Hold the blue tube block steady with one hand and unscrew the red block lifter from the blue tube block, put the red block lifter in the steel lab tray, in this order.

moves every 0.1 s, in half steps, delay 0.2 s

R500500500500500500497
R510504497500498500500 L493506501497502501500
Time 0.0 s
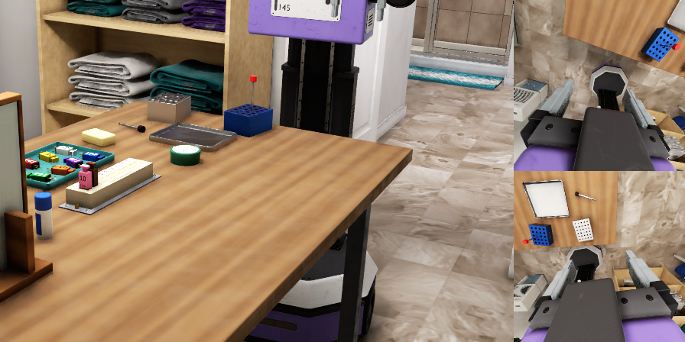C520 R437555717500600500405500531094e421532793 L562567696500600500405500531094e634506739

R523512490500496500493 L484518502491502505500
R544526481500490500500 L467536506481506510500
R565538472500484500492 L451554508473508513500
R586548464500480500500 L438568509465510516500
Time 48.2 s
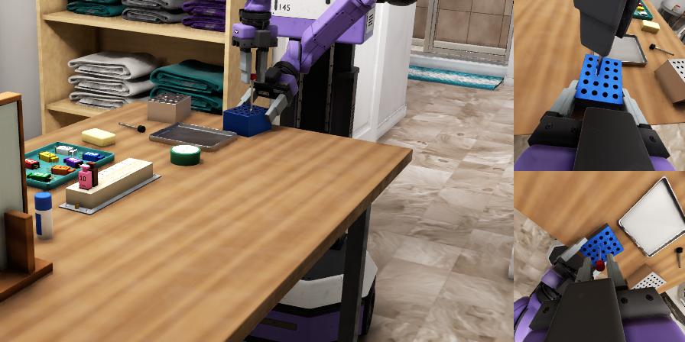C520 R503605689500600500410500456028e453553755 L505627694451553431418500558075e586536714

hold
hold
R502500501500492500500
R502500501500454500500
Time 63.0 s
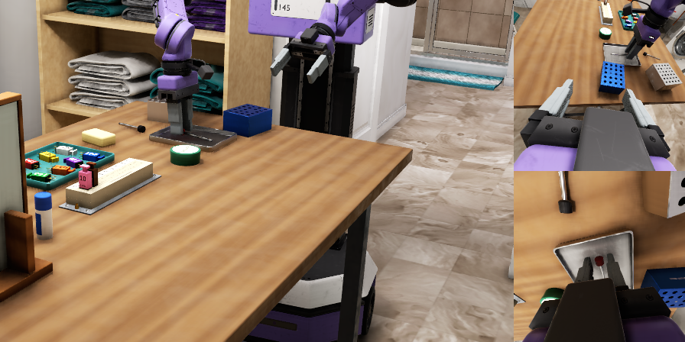C520 R464630670509599495548500588034e452559755 L527604704451553431418500558094e610516721

R505400536500500500531
R506402543502500501521
R505420541
R504440532
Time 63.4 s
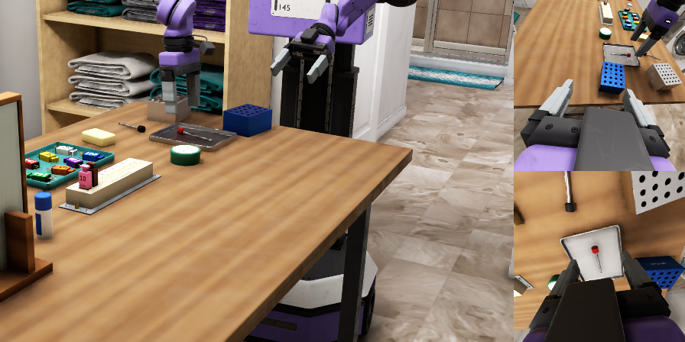C520 R465615675509599494548501587094e444550760 L527604704451553431418500558094e610516721

R503466519
R503484510501500498500
hold
hold
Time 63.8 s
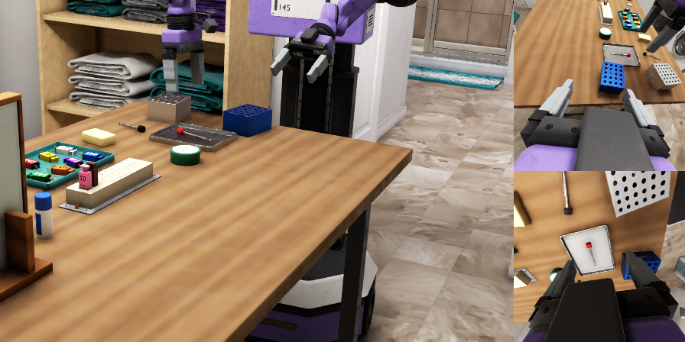C520 R466607679509599495548500588094e441545763 L527604704451553431418500558094e610516721

R500500500
hold
hold
hold
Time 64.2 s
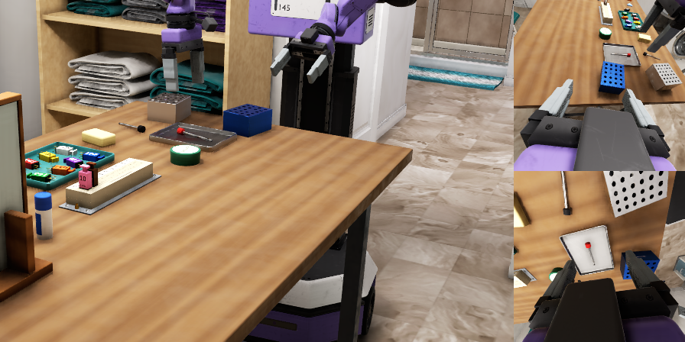C520 R466607679509599495549500587094e440545763 L527604704451553431418500558094e610516721

hold
hold
hold
hold
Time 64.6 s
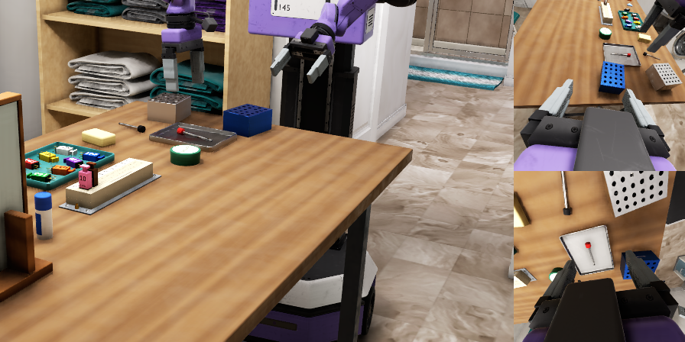C520 R466607679509599495548500587094e441545763 L527604704451553431418500558094e610516721

hold
hold
hold
hold
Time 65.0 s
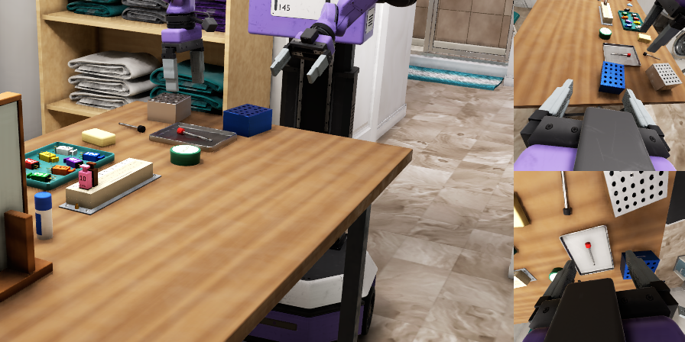C520 R466607679509599495548500587094e441545763 L527604704451553431418500558094e610516721

done
